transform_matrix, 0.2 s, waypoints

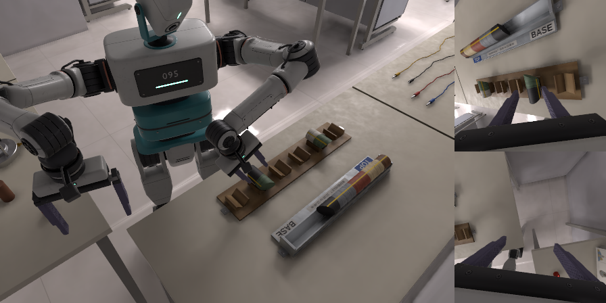R 513 -271 259, 0 0 -100, 0 -100 0, 128. L 403 177 111, -13 46 -88, 23 -85 -48, 62. Base. Camera 985 -110 874, -66 22 -72, 34 94 -3
right matrix: 1.000 0.000 0.000 0.513 0.000 -1.000 0.000 -0.271 0.000 0.000 -1.000 0.259; gripper: 0.128
left matrix: 0.964 0.231 -0.129 0.403 0.265 -0.848 0.459 0.177 -0.003 -0.477 -0.879 0.111; gripper: 0.062
base: 0.000 0.000 0.000

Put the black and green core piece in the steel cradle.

right matrix: 1.000 0.000 0.000 0.513 0.000 -1.000 0.000 -0.270 0.000 0.000 -1.000 0.259
left matrix: 0.946 0.283 -0.156 0.400 0.323 -0.832 0.450 0.171 -0.003 -0.477 -0.879 0.110
